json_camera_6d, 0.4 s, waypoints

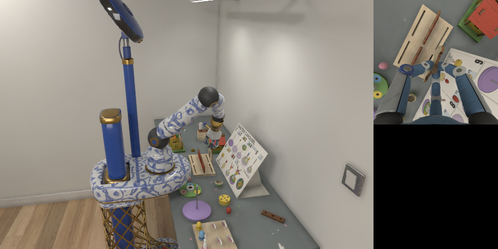R 154 134 1730, -10 74 67, 99 -1 17, 2, tips 0 -13 146, 5 4 146, -6 4 145. Base. Camera 953, -1 -92 -39
{"arm": {"position": [0.154, 0.134, 1.730], "rotation": [-0.132, -0.676, 0.725, 0.986, -0.014, 0.166], "gripper": 0.002, "thumb": [0.000, -0.013, 0.146], "index": [0.005, 0.004, 0.146], "middle": [-0.006, 0.004, 0.145]}, "base": [0.000, 0.000, 0.000]}

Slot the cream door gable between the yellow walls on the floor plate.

{"arm": {"position": [0.115, 0.084, 1.807], "rotation": [-0.149, -0.680, 0.718, 0.982, -0.019, 0.186], "gripper": 0.000, "thumb": [0.000, -0.002, 0.141], "index": [-0.007, -0.004, 0.137], "middle": [0.005, -0.003, 0.138]}, "base": [0.000, 0.000, 0.000]}
